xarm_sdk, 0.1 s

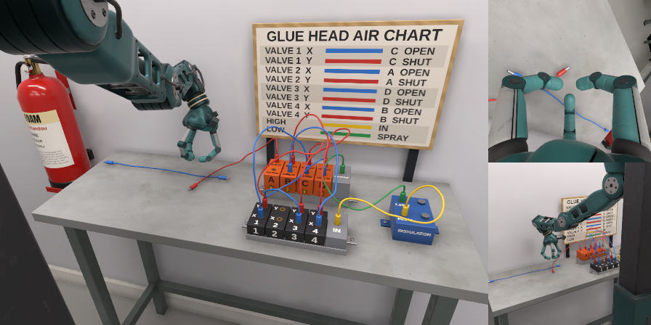R 521 137 85, -44 8 -89, -29 93 23, 24, tips 0 -20 136, 17 10 136, -17 10 136. Base. Camera -189 -326 534, 80 35 -48, 37 -93 -5
arm.set_servo_cartesian([521.3, 136.5, 84.8, 165.9, -22.8, -157.2])
arm.set_gripper_position(135)
arm.move_thumb(0.0, -20.1, 136.0)
arm.move_index(17.4, 10.1, 136.0)
arm.move_middle(-17.3, 10.0, 136.2)
base.move(0.0, 0.0, 0.0)

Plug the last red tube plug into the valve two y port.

arm.set_servo_cartesian([521.4, 136.6, 64.7, 165.9, -22.8, -157.2])
arm.set_gripper_position(137)
arm.move_thumb(0.0, -20.5, 136.1)
arm.move_index(17.6, 10.4, 136.1)
arm.move_middle(-17.5, 10.4, 136.0)
